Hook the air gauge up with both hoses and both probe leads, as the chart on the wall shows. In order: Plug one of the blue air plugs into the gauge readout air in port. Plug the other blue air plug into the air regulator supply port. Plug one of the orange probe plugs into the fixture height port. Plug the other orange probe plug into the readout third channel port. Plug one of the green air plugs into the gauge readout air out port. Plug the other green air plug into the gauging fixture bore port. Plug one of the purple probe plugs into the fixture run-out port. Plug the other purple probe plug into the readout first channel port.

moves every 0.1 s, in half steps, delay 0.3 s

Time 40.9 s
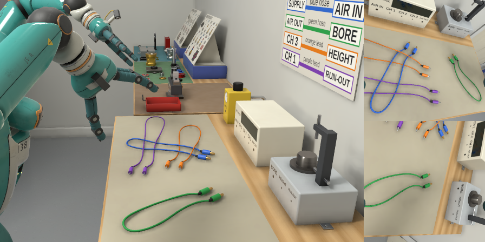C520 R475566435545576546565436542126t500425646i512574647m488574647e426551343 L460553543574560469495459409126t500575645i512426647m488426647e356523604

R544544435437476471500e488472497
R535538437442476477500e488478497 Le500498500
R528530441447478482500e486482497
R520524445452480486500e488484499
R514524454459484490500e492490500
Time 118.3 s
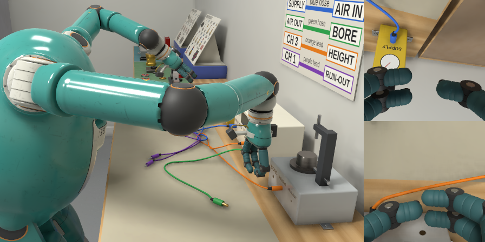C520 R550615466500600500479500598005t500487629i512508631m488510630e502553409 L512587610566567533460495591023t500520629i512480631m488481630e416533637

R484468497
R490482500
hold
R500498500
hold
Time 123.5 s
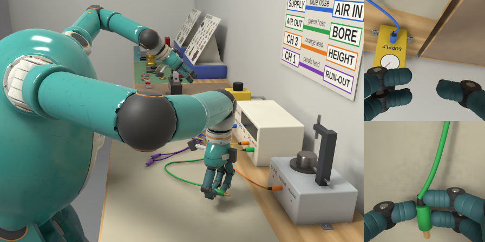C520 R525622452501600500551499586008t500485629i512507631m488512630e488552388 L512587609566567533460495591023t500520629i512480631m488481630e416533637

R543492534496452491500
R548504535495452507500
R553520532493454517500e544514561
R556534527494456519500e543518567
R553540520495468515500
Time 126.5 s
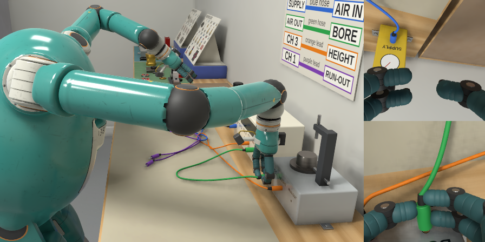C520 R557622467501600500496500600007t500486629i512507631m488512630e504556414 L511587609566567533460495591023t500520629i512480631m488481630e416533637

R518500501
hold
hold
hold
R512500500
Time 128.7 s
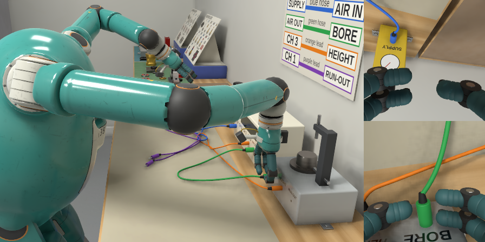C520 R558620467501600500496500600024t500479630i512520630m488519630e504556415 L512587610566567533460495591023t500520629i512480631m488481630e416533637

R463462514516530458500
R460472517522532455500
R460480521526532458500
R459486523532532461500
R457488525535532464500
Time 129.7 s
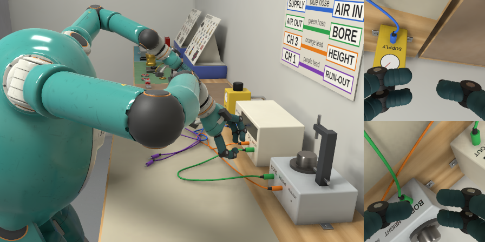C520 R541603476563576518532453582023t500479630i512520630m488520630e492553392 L512587610566567533460495591023t500520629i512480631m488481630e416533637

R456492531542536526500e514520523
R458492531539536532500
R460492531534538535500
R458494531530538538500
R460494531525538541500
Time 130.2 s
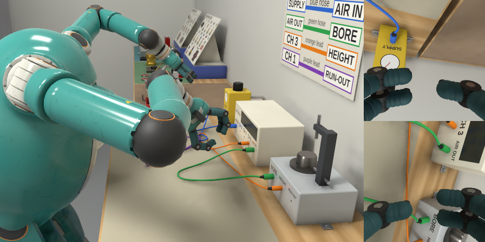C520 R529600485566570527559430539023t500479630i512520630m488520630e493563394 L512587610566567533460495591023t500520629i512480631m488481630e416533637

R462496532518540544500
R464496530510540547500
R466496530504538547500e529492562
R464498530500538547500e528470558
R460500531494540544500e526456558
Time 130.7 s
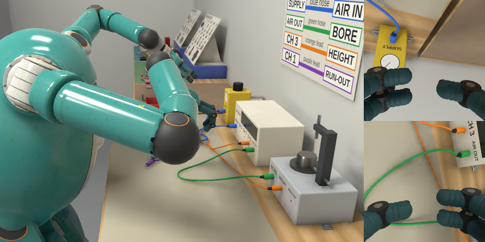C520 R516599494544586525590457490023t500479630i512520630m488520630e499568407 L512587609566567533460495591023t500520629i512480631m488481630e416533637

R457498535493542539500e521456561
R452498540492546533500e519456562
R445500543493546527500e515470564
R443500543497540516500e509488561
R451500536499530508500
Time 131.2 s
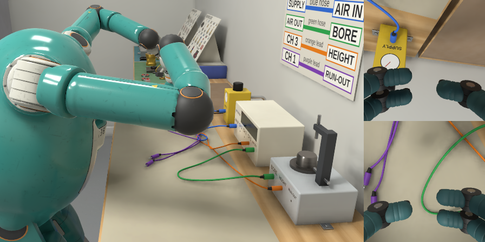C520 R504598503514598510589492455023t500480630i512520630m488520630e506560423 L512587609566567533460495591023t500520629i512480631m488481630e416533637

R470500521499516504500
R491500506
hold
R500500498502500500500
R500500500
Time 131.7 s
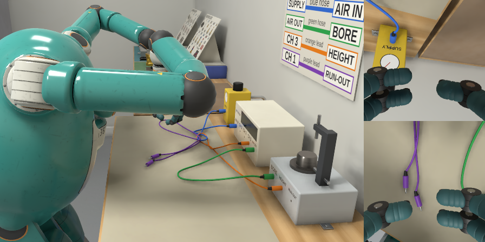C520 R492598512505600505573499432023t500479630i512520630m488520630e509556438 L512587610566567533460495591023t500520629i512480631m488481630e416533637

B499501500
B494505500
B485512500
B479518500
B480518500
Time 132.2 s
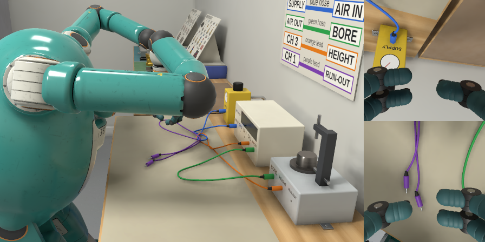C520 R492599512505600506573500432023t500479630i512520630m488520630e508556438 L511587610566567533460495591023t500520629i512480631m488481630e416533637

B487512500
hold
hold
hold
hold
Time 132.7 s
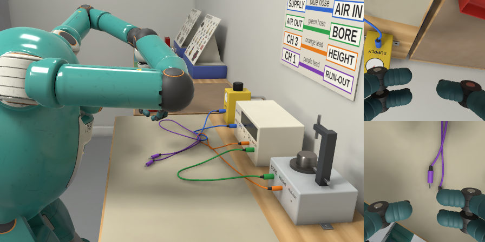C520 R481598519506600505573500432023t500479630i512520630m488520630e499556444 L501587617567567533460496591023t500520629i512480631m488481630e406533644

hold
hold
hold
R502522498498500502500
R500544498495500503500
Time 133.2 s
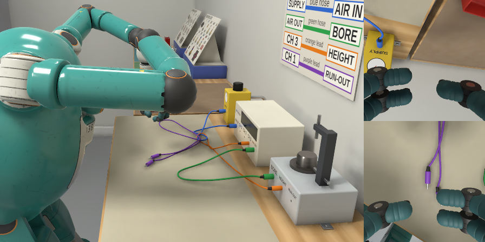C520 R482598518505600506573500432023t500479630i512520630m488520630e499556444 L502587616567567533460495591023t500520629i512480631m488481630e407533644

R501560496495502507500
R503564496495502507500
R502556498495500505500
R502540500498500502500
R500522500
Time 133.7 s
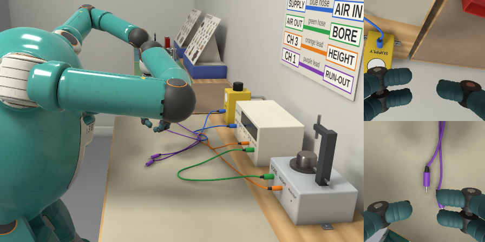C520 R482609517501600502573500431023t500479630i512520630m488520630e498561444 L502587616566567533460495591023t500520629i512480631m488481630e407533644

hold
R500500500
hold
R502502502
R505524507
R506546511
R506548511
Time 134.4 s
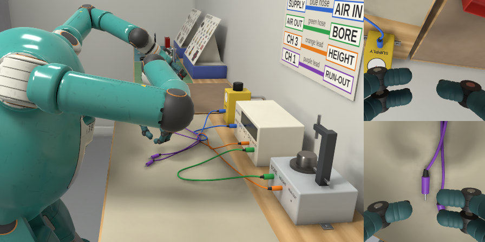C520 R483616517500600501573500431023t500479630i512520630m488520630e498566444 L502587616566567533460495591023t500520629i512480631m488481630e407533644

R504542509
R499532506500500500500
R495524505
R495516505
R495512503
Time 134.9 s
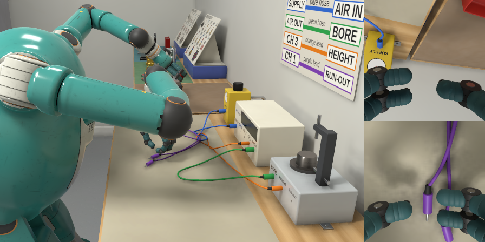C520 R484626519500600500573500431023t500479630i512520630m488520630e497572445 L502587616566567533460495591023t500520629i512480631m488481630e407533644

R495510503
R497508504
R497506504
hold
hold
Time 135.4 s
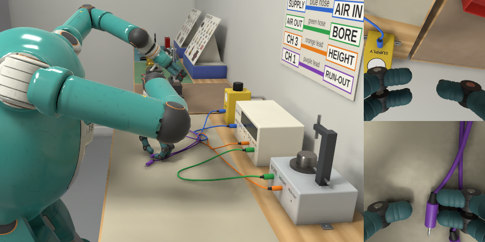C520 R483631520500600500573500431023t500479630i512520630m488520630e496575447 L502587616566567533460495591023t500520629i512480631m488481630e407533644

hold
R503498496492500513500i500500501m500500501
R505496495482500523500
R507496495479500527500
R505498495481500525500
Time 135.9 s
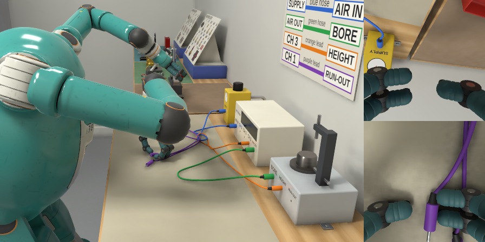C520 R482631521500600500573500431023t500480630i512519630m488520630e496575447 L502587616566567533460495591023t500520629i512480631m488481630e407533644

R503500496489500516500
hold
Ri500502502
Ri500503502
Rt500504500i500497502m500495500
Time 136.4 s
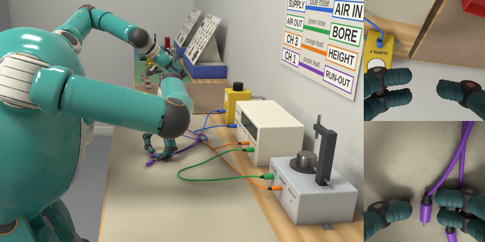C520 R483630519480597485572504431022t500480630i512518630m488520631e496574453 L502587616566567533460495591023t500520629i512480631m488481630e407533644

Rt500505500i500496501
Rm500494500
Rt500504499i500495500m500494499
Rt500503500i500495501m500494500
Rt500503500i500495501m500495500
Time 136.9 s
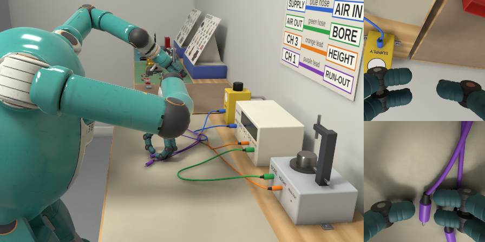C520 R483630519480597484572504431016t500483630i512516630m488516631e496574453 L502587616566567533460495591023t500520629i512480631m488481630e407533644

Rt500503500i500495500m500495500
Rt500504500i500495500m500495500
Rt500499500i500495500m500499500
Ri500495500m500500499
Rt500505497i500496498m500494497
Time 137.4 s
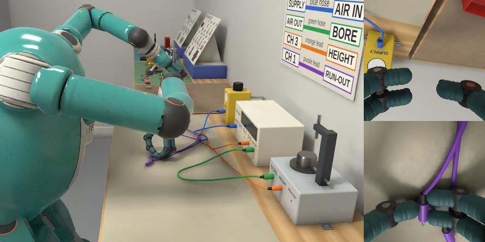C520 R483630519480597484572504431007t500487630i512511631m488510631e496574453 L502587616566567533460495591023t500520629i512480631m488481630e407533644

Ri500498498m500495497
R498502500
R498492500
R500482500t500506497i500497498m500494497
R500474500
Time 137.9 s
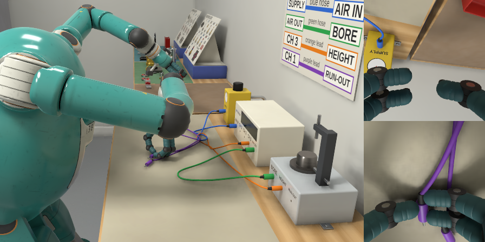C520 R483630519479597484572504431005t500486630i512508630m488509631e496574453 L502587616566567533460495591023t500520629i512480631m488481630e407533644

R500470500e506476501
R500470500t500507496i500496498m500493496e506470501
R500474500e506472501
R500486500t500508495i500495497m500492495
hold
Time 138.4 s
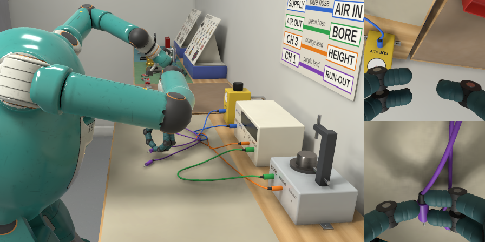C520 R483625519480597485572504431005t500487630i512508630m488509632e497571453 L502587616566567533460495591023t500520629i512480631m488481630e407533644

Rt500509494i500494497m500491495
hold
R502496498500498498500
R510478492508488491500t500511493i500493496m500490494
R519462483515476482500
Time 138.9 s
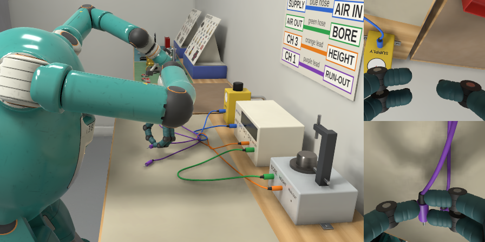C520 R483622519479597485572504431005t500487630i512508630m488509632e497567453 L502587616566567533460495591023t500520629i512480631m488481630e407533644

R527464472521466475500
R535474466522460469500t500512492i500492495m500488493
R537482464521458465500
R536486468519456465500
R534490468514454466500t500514491i500491494
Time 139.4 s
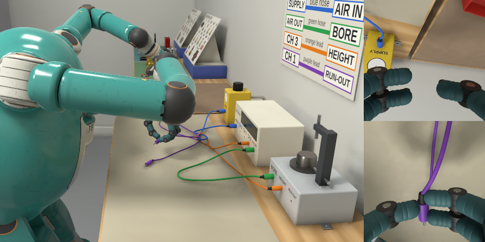C520 R487615516493599492583501444005t500487630i512508630m488510632e498563446 L502587616567567533460496591023t500520629i512480631m488481630e407533644

R534490468510452465500
R534490470505452462500e483480438
R534492470499454461500
R536492468491456460500i500490494m500487492
R539492466487458461500
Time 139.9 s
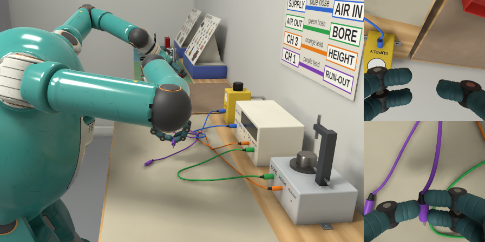C520 R499611506527595514596474487005t500487630i512508630m488510632e496559426 L502587616567567533460495591023t500520629i512480631m488481630e407533644

R539490466483458460500
R541490465479460460500
R545490464477462459500
R548490462477466459500e475480457
R546488462482472466500
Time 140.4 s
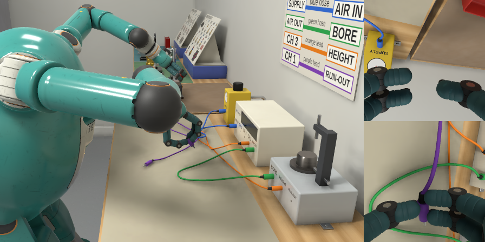C520 R511608497553582522576442530005t500487630i512508631m488510632e491554412 L502587616566567533460495591023t500520629i512480631m488481630e407533644

R543488465487478473500
R526494478493488484500
hold
hold
R500500500
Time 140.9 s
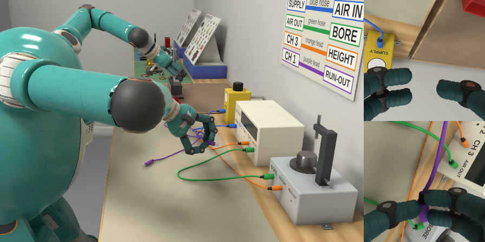C520 R523605488570566526544431558005t500487630i512508631m488510632e484550400 L502587616566567533460495591023t500520629i512480631m488481630e407533644

hold
B500496500
B500489500
B500482500
B500476500
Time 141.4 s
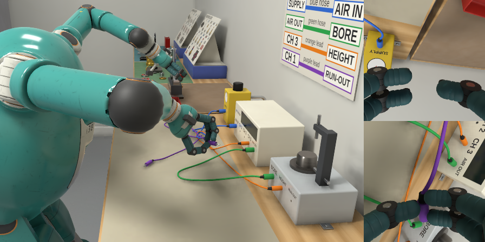C520 R524605488571566526543431558005t500487630i512508631m488510632e483550399 L502587616566567533460495591023t500520629i512480631m488481630e407533644

B500471500
B500469500
B500468500
B500469500
B500472500
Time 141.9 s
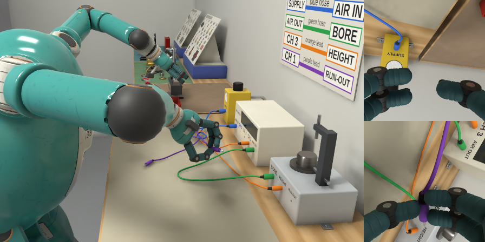C520 R525605475571566526543431558005t500487630i512508631m488510632e484550389 L504587604566567533460495591023t500520629i512480631m488481630e408533633

B500477500
B500483500
B500490500
hold
hold
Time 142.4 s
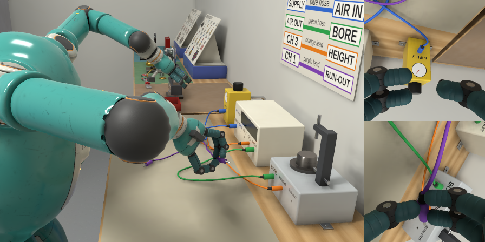C520 R527605460571566526543431558005t500487630i512508631m488510632e486550373 L506587588566567533460495591023t500520629i512480631m488481630e410533617

B500500500
hold
hold
R514504480486490508500
R525508462473480515500
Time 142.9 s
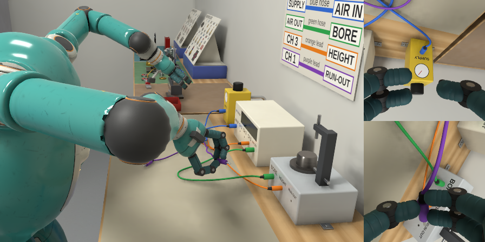C520 R527605459571566526543431558005t500487630i512508631m488510632e487550370 L506587587566567533460496591023t500520629i512480631m488481630e411533615

R529508454466472518500
R528508456462466519500
R530508461460462519500
R529510465462458521500
R529510465465458524500
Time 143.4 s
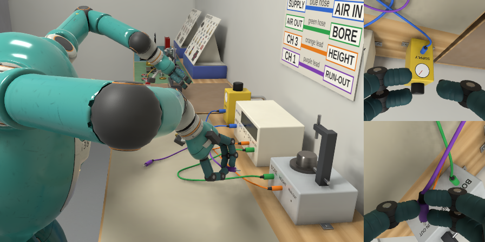C520 R532607450559578521538450578005t500487630i512508631m488510632e484543367 L506587587566567533460495591023t500520629i512480631m488481630e410533615

R528510467468458529500
R528514471472458533500
R531518473475458536500
R537524476479460537500
R542532483483464536500
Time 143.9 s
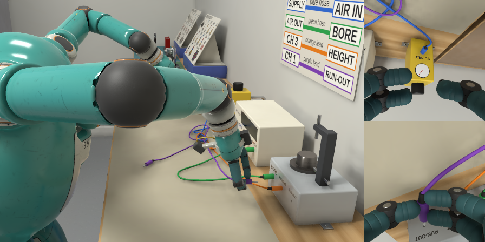C520 R540610440531594510510486598005t500487630i512508631m488510632e485536370 L506587587566567533460495591023t500520629i512480631m488481630e411533615

R544538494489476524500
R545538500496488509500
R538526501
R528512501
R516504501
